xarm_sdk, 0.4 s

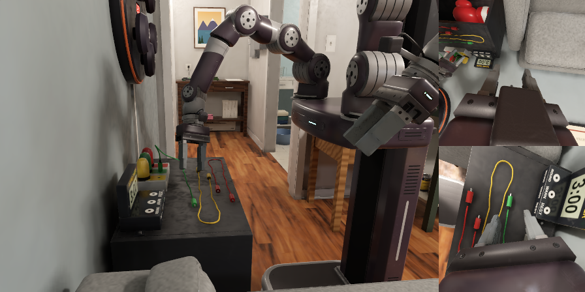R 498 28 104, 6 44 -90, 88 40 25, 50. L 220 424 280, 63 -12 -77, 18 98 -1, 50. Base. Camera 517 896 414, -11 -95 -28, -99 11 0
right.set_servo_cartesian([497.9, 28.4, 103.8, 164.3, -21.2, 120.1])
right.set_gripper_position(454)
left.set_servo_cartesian([220.5, 423.6, 280.4, -179.5, 39.8, 170.1])
left.set_gripper_position(453)
base.move(0.0, 0.0, 0.0)

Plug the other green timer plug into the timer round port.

right.set_servo_cartesian([499.0, 50.1, 69.2, 177.3, -42.2, 99.4])
left.set_servo_cartesian([220.6, 423.4, 280.4, -179.5, 39.8, 170.1])
base.move(-0.1, -0.2, 0.0)
